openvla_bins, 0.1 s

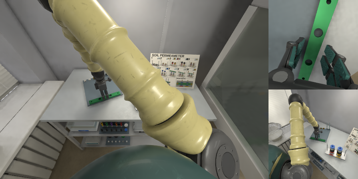R -242 44 872, 0 70 71, 42 65 -64, 52. Head -39 45. Camera 706, 0 -70 -71

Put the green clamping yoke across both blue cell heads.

128 131 132 128 128 128 119 128 128
